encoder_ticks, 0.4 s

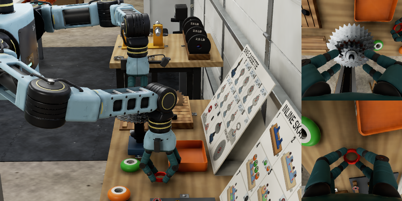R joints 75 52 -88 91 -99 81 -130, 505 -261 22, 0 0 -100, 98 -17 0, 19, tips 19 -17 130, 19 18 130, -19 17 130, -19 -16 130. L joints 95 6 -88 83 -86 93 -13, 443 -53 164, 0 0 -100, 0 -100 0, 51, tips 18 33 117, 19 -34 117, -19 -33 117, -19 33 117. Torso joints 708. Base. Camera 502 -1459 682, -1 94 -35, 100 1 -2
2903,2635,1049,3087,917,2966,572,19,19,-17,130,19,18,130,-19,17,130,-19,-16,130,3126,2117,1042,2992,1074,3102,1901,51,18,33,117,19,-34,117,-19,-33,117,-19,33,117,708,0,0,2048

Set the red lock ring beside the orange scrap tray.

2892,2631,1045,3079,909,2952,569,5,19,-15,130,19,15,129,-18,15,129,-18,-13,129,3126,2118,1042,2991,1074,3102,1899,50,18,33,117,19,-34,116,-19,-34,116,-19,34,116,708,0,0,2048
